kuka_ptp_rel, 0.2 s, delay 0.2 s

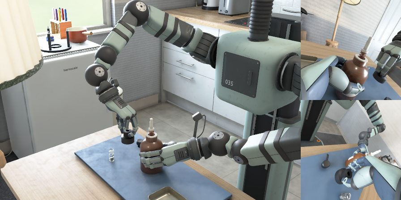R joints 126 27 31 88 7 -58 -111, 490 -133 892, -1 2 -100, -34 94 2, 20, tips 13 23 104, 20 56 105, 5 55 105, -9 36 47. L joints 87 40 53 123 -29 40 -28, 478 -21 873, 17 -92 -35, -98 -19 0, 60, tips 13 -5 105, 18 -77 105, 4 -77 105, -10 -77 102. Torso joints 645. Base. Camera 1004 659 1417, -56 -73 -40, -79 61 0

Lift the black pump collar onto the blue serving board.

R: PTP_REL {A1 -1.17, A2 0.70, A3 -0.12, A4 0.92, A5 -0.28, A6 2.95, A7 1.26}
R: GRIP(4.4)
L: GRIP(45.4)
